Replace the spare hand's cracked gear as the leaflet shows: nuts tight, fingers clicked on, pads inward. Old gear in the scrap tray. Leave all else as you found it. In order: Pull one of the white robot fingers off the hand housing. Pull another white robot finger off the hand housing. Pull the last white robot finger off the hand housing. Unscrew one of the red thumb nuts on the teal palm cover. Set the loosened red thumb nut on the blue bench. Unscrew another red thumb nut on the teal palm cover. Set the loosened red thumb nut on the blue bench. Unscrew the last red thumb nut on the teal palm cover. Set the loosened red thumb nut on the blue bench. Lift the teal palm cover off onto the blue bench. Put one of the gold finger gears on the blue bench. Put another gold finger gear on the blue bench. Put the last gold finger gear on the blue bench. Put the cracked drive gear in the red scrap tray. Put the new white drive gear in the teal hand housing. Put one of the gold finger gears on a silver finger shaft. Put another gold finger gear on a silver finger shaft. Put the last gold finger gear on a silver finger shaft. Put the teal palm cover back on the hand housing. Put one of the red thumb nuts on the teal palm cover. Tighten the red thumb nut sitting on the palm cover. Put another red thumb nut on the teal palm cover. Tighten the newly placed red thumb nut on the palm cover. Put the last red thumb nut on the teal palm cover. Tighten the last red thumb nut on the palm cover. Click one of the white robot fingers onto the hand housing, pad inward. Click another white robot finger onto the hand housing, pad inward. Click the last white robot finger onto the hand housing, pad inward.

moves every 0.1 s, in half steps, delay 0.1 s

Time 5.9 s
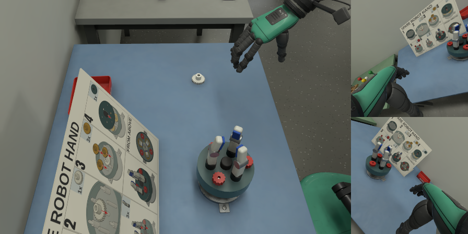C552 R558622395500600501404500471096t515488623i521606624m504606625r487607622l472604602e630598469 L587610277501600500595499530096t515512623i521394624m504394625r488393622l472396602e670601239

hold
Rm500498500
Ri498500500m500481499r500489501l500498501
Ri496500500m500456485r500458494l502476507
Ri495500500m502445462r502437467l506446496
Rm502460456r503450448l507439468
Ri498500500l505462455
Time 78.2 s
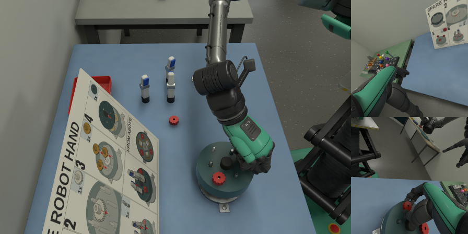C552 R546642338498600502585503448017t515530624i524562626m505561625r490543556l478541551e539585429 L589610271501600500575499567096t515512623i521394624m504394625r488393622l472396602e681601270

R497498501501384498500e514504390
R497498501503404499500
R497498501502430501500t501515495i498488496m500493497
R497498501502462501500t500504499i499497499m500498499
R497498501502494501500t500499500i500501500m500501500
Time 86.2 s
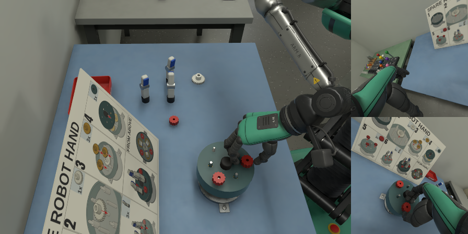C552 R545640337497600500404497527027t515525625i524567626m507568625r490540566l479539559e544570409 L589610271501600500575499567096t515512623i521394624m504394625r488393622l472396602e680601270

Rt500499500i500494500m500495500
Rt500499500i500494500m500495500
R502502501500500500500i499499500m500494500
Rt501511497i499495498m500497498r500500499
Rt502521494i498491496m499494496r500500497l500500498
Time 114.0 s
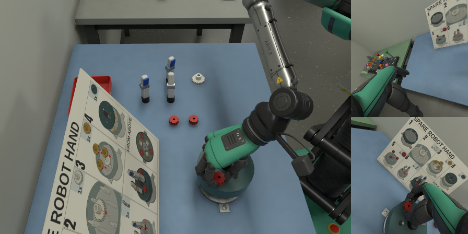C552 R529641327498600502405498468017t516530624i524561625m505562625r490542557l478541551e544568414 L589610271501600500575499567096t515512623i521394624m504394625r488393622l472396602e680601270

R502498504498394499500t500522493r499501499
R501500503498404499500e494526561
R502498501498414499500
R501498503498420499500
R499500502498422499500
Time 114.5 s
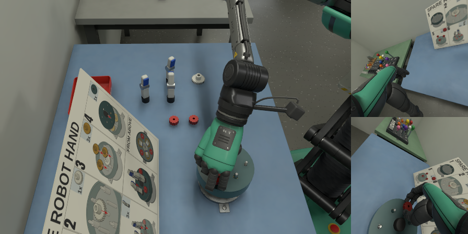C552 R529642327498600503467502406017t516530624i524561625m505563625r490543556l478542551e541573432 L589610271501600500575499567096t515512623i521394624m504394625r488393622l472396602e681601270

R499498502498420499500e489562503
R499498502498418499500t499522492r500501500e488578488
R496500502498412499500e491576464
R496500502500398500500
R497500501500386500500
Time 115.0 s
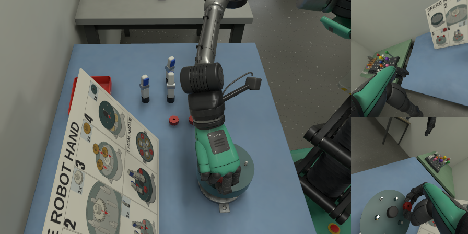C552 R530642327499600502544503410017t515530624i524561625m505562625r490543556l478542551e539589430 L589610271501600500575499567096t515512623i521394624m504394625r488393622l472396602e681601270

R497500501500382500500
R498500499500390500500e521500378
R498498499501410498500
R498498499502440501500t500512497i499493498m500493498
R498498499502472501500t500501500i500499500m500499500
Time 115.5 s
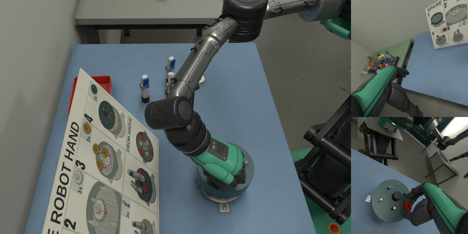C552 R530642327500600501598500478017t515530624i524561625m505562625r490543556l478542551e542593402 L589610271501600500575499567096t515512623i521394624m504394625r488393622l472396602e680601270

R498496499501504503500t500499500i500501500m500501500e500490500
R499494502502538504500t499499500i500502500m500502500e483490541
R499490502502568501500t499499499m500502499
R499490502500596500500t500498499i499502499m500502499e474492610
R499490502499612502500t500496500i499506500m500505500r500499502l500499502e480484621
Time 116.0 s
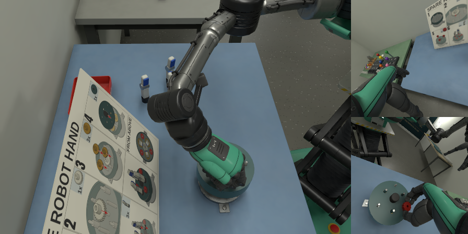C552 R530641327499600503590502456023t515527624i525564626m505565625r490543556l478542551e541592406 L589610271501600500575499567096t515512623i521394624m504394625r488393622l472396602e680601270

R500492504500616500500t500497501i499507500r500498506l500499503e491480613
R502496504498612499500m501503500r500499504l501497504e500478595
R502496501497600501500i500501500r500497504l501499505
R503500499497590501500i500499500r500498504
R503500499499586502500l500501503
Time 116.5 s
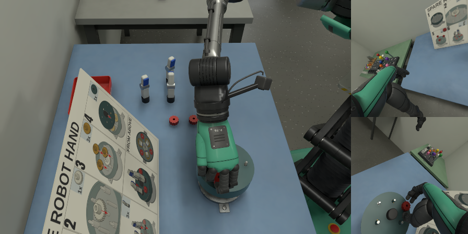C552 R530640328499600503512503401032t514524625i524571626m506569625r490540562l479539556e539587432 L589610271501600500575499567096t515512623i521394624m504394625r488393622l472396602e681601270

R502498501499584502500l500500502
R499498502499584502500r500500502
R500500500500592500500r500501502
R499498497502602501500
R499500497501608503500
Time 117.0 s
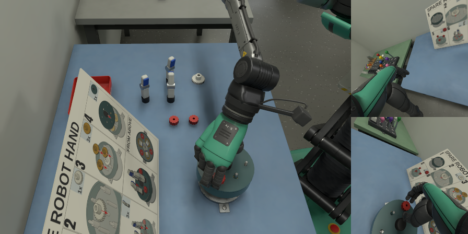C552 R529639328499600501442501419031t514524625i524570625m506570625r490540566l478539559e540581433 L589610271501600500575499567096t515512623i521394624m504394625r488393622l472396602e680601270

R499498497501614503500e506482404
R498498499502618501500
R500498500503620502500e520494387
R503502499503620502500e528500389
R504508498504618500500e542484390
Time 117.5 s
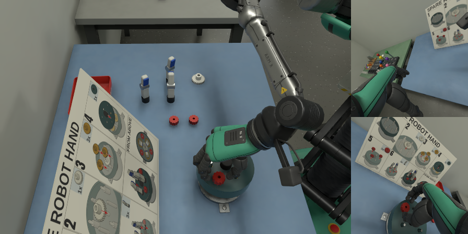C552 R529639327498600500401498511031t514524625i524570625m506570625r490540566l478539559e542579409 L589610271501600500575499567096t515512623i521394624m504394625r488393622l472396602e680601270

R504510498503608499500t501506500i500495500m500496500e548474403
R501506498502588501500e543480428
R502502501502558501500t500506500i500494500m500496500e528492456
R502502501500526500500t500500499i500494500m500496500
Rt500499500i500494500m500496501
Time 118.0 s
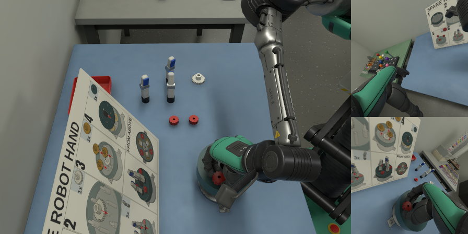C552 R529641327497600502444497583022t515528625i524565626m506566625r490540566l478539559e551575388 L589610271501600500575499567096t515512623i521394624m504394625r488393622l472396602e680601270

Rt500501499i500498499m500501500
Rt501512497i499496498m500498498r500500499
R501500498501484498500t502522494i498492497m500493497r500500497l501500497
R501498498500458500500t503527491i498488496m499489496
R502498501500428500500t503524492i498486496m499489496r500500497e485470542
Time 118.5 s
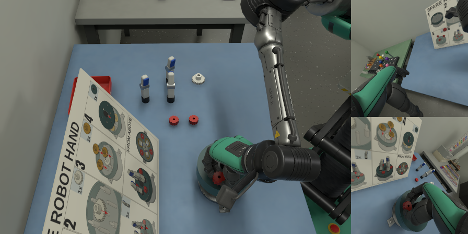C552 R529641327498600502443497582018t515530624i524563625m506564625r490540565l479539558e551575388 L589610271501600500575499567096t515512623i521394624m504394625r488393622l472396602e680601270

R501498503500402500500i498486495m500488495r500500497l501501498
R501498503500388500500m500489495l501501498e471472588
R499498502498382499500t502524491r500500497l500500498e474478596
R500500500498382499500r500500497l500500498
R502498501498382499500e478506608
